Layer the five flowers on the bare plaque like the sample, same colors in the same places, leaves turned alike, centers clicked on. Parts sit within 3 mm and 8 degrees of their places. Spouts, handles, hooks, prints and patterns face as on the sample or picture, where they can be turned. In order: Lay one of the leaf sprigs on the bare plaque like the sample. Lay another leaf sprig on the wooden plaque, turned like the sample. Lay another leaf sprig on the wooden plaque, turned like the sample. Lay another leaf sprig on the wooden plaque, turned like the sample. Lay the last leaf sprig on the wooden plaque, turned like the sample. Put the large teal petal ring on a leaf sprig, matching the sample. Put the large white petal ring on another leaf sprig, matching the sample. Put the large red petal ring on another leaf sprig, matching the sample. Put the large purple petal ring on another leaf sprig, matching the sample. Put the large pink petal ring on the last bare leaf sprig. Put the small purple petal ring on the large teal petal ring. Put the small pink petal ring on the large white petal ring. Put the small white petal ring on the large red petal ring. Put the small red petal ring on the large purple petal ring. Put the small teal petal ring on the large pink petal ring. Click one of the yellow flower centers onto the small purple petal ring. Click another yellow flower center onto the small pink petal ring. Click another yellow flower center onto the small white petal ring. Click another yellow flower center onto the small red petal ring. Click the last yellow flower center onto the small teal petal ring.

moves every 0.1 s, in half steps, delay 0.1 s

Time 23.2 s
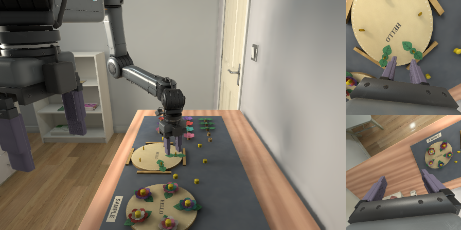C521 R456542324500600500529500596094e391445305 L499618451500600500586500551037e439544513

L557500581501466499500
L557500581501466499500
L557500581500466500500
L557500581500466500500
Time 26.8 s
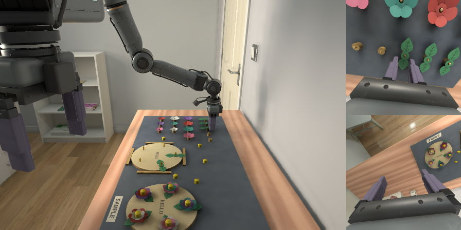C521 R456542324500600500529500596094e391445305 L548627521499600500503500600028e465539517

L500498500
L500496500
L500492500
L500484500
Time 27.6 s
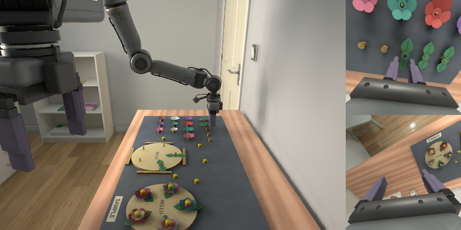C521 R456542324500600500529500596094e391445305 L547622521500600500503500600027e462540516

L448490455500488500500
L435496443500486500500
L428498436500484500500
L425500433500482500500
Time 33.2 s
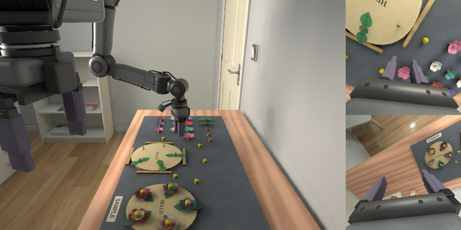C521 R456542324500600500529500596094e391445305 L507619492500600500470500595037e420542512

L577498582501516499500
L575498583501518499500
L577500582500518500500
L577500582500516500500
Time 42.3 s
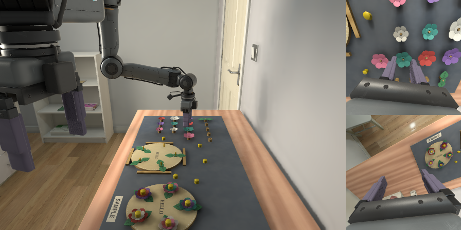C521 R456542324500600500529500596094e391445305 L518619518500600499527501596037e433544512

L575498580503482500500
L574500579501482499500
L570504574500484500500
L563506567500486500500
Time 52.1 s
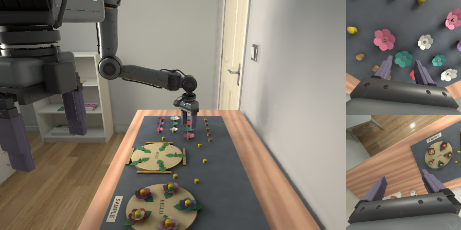C521 R456542324500600500529500596094e391445305 L517621515500600500441500581059e430544507

L500518500
L500520500
L500518500
L500512500500500500490
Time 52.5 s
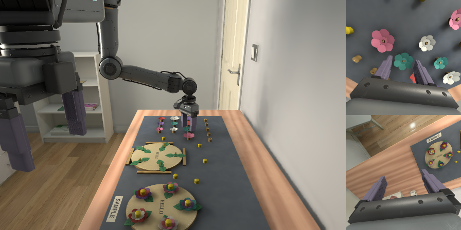C521 R456542324500600500529500596094e391445305 L517624515500600500441500581059e431544507

hold
L500498500
hold
L500498500
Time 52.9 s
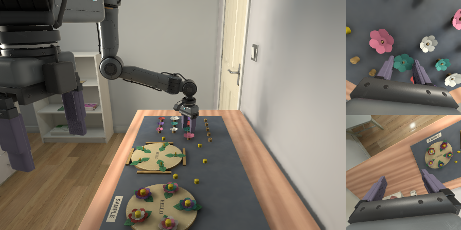C521 R456542324500600500529500596094e391445305 L517626515500600500441500581049e431544508

L500496500
L500496500
L499494501
L499490501
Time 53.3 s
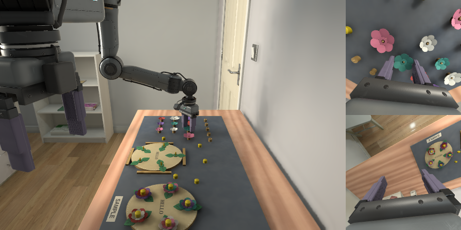C521 R456542324500600500529500596094e391445305 L518625515500600500441500581049e431544507

L500484500
L500478497
L498478489
L493478477
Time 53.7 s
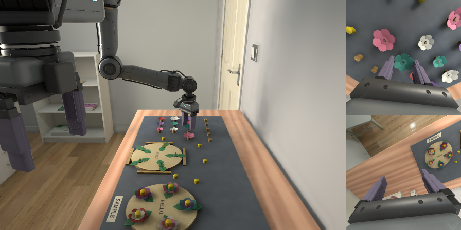C521 R456542324500600500529500596094e391445305 L517622515500600500441500581049e430544507

L487482455500502500500
L480490437500506500500
L476496420500506500500
L472498409500506500500
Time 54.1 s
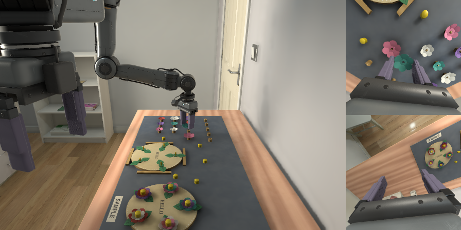C521 R456542324500600500529500596094e391445305 L515618506500600500443500582049e426544507

L472500404500506500500
L472502404500506500500
L473500405500508500500
L472502407499508501500
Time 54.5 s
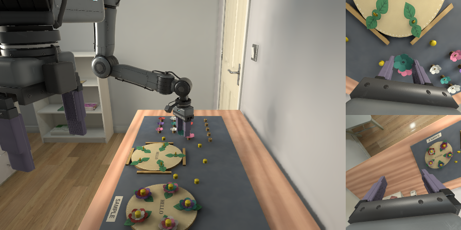C521 R456542324500600500529500596094e391445305 L509618485500600500447500585049e424543510

L475506412499506501500
L476508420500504500500
L481508434500504500500
L484508450500504500500
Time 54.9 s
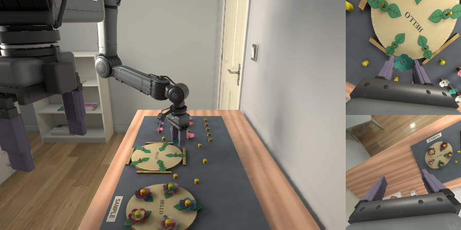C521 R456542324500600500529500596094e391445305 L503619466500600501451499587049e427544511

L490506466
L495504480497502500500
L498502491
hold
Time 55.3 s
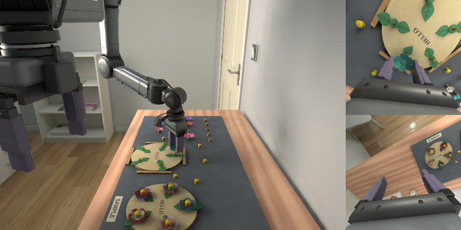C521 R456542324500600500529500596094e391445305 L501620458500600500453500588049e430544509

hold
hold
L500504500
L499508499
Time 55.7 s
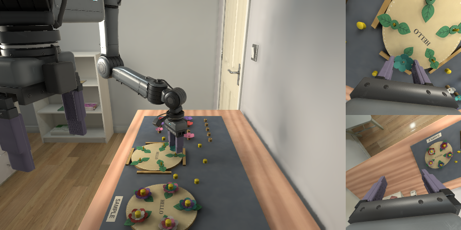C521 R456542324500600500529500596094e391445305 L501620457500600500453500588049e429544509

L499512499
L500516500
L500516500
L500516500
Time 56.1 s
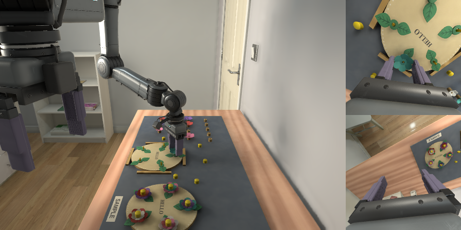C521 R456542324500600500529500596094e391445305 L501623457500600500453500588049e430544508

L500514500e508500503
L500508500500500500509e508500506
Le504500502
L500502500500500500500
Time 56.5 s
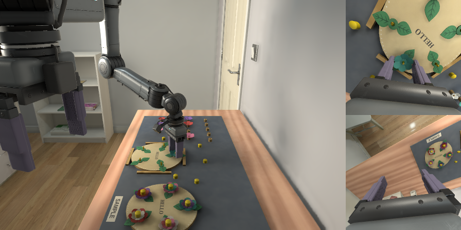C521 R456542324500600500529500596094e391445305 L501626457500600500453500588049e431544509

hold
L501498499
L501494499
L500492500
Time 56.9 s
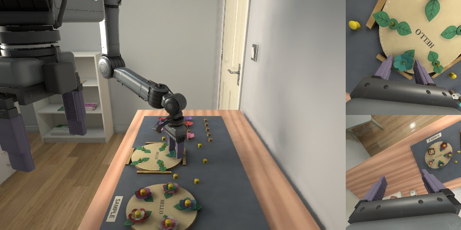C521 R456542324500600500529500596094e391445305 L501626457500600500453500588058e431544509

L499486501
L499480501
L501476510500502500500
L500478524500504500500
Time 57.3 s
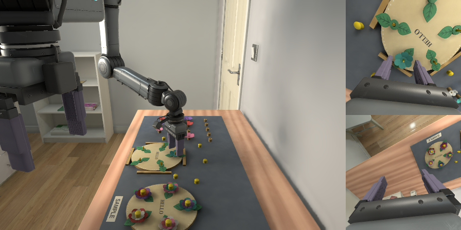C521 R456542324500600500529500596094e391445305 L501622457500600500453500588058e430544509

L499484550501506501500
L501490569500508500500
L500494586500512500500
L500498595500514500500
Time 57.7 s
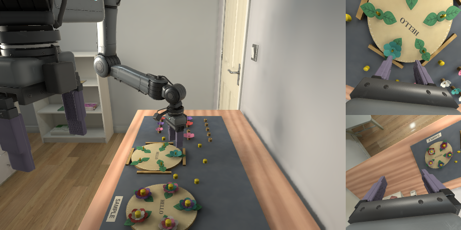C521 R456542324500600500529500596094e391445305 L501619470500600500458500591058e425543513

L501500599500514500500
L499502600500512500500
L501500599501512499500
L501500599501514499500
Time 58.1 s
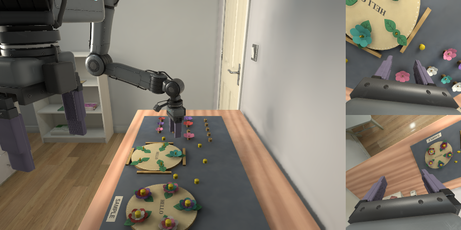C521 R456542324500600500529500596094e391445305 L500619489500600499466501594058e416541513

L501500602501514501500
L499500600501514501500
L502500601500514500500
L501500602500512500500
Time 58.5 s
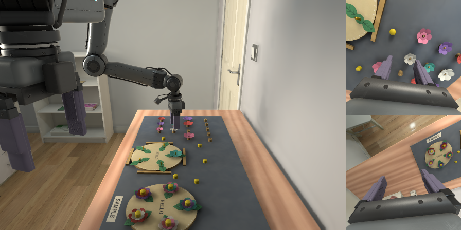C521 R456542324500600500529500596094e391445305 L500619514500600500478500598058e414541509

L501500599501512499500
L501502599501514499500
L502504595501514501500
L502506585501510501500
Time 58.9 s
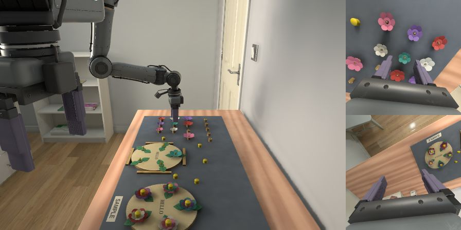C521 R456542324500600500529500596094e391445305 L500619533500600500487500599058e419542506

L501506569500508500500
L499506555500508500500
L501504534
L500502521501502499500
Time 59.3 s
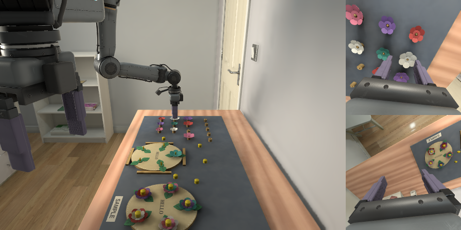C521 R456542324500600500529500596094e391445305 L500620550500600500495500600058e425543510

L501502510
hold
hold
hold
L500506500
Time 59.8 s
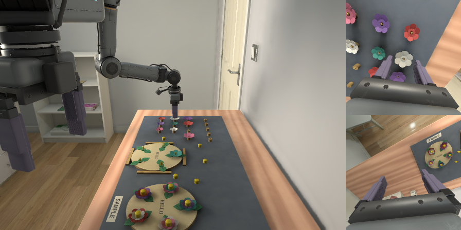C521 R456542324500600500529500596094e391445305 L500621552500600500496500600058e426543511

L499512501
L499518501500502500500
L500522500
L500518500
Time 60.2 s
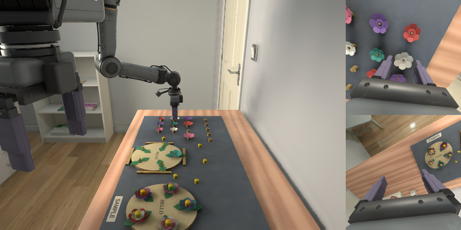C521 R456542324500600500529500596094e391445305 L500623552500600500496500600058e426543513

L499512499500500500490
hold
L500498500
L501496501
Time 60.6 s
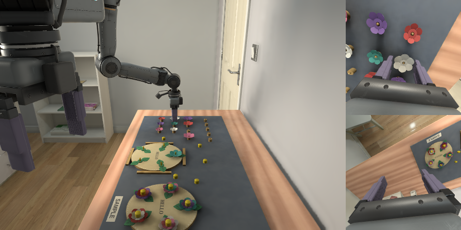C521 R456542324500600500529500596094e391445305 L500626552500600500496500600050e425543515

L500498500
L500496500
L500496500
L500494500
